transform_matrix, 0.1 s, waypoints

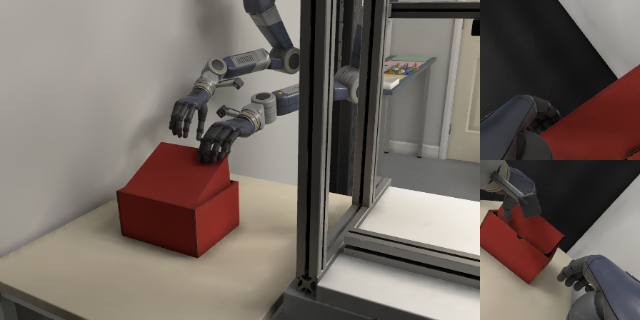R 391 -239 153, 37 4 -93, 92 10 37, 74, tips 15 2 124, 21 91 126, 4 92 125, -13 92 121, -27 92 108. L 576 -46 160, 65 -3 -76, -76 1 -65, 57, tips 15 -14 125, 21 -85 126, 4 -85 125, -12 -84 122, -28 -83 109. Base. Camera 1452 559 549, -81 -49 -34, -51 86 -3
right matrix: -0.108 0.922 0.372 0.391 0.994 0.099 0.043 -0.239 0.003 0.374 -0.927 0.153; gripper: 0.074; thumb: 0.015 0.002 0.124; index: 0.021 0.091 0.126; middle: 0.004 0.092 0.125; ring: -0.013 0.092 0.121; little: -0.027 0.092 0.108
left matrix: -0.026 -0.762 0.647 0.576 -0.999 0.007 -0.032 -0.046 0.020 -0.648 -0.762 0.160; gripper: 0.057; thumb: 0.015 -0.014 0.125; index: 0.021 -0.085 0.126; middle: 0.004 -0.085 0.125; ring: -0.012 -0.084 0.122; little: -0.028 -0.083 0.109
base: 0.000 0.000 0.000

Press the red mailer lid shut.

right matrix: -0.100 0.926 0.365 0.391 0.995 0.089 0.046 -0.239 0.010 0.367 -0.930 0.153; thumb: 0.015 0.003 0.124; index: 0.021 0.090 0.125; middle: 0.004 0.091 0.125; ring: -0.013 0.091 0.121; little: -0.027 0.093 0.108
left matrix: -0.026 -0.745 0.666 0.574 -0.999 0.008 -0.031 -0.047 0.018 -0.667 -0.745 0.152; gripper: 0.055; thumb: 0.015 -0.015 0.124; ring: -0.012 -0.083 0.122
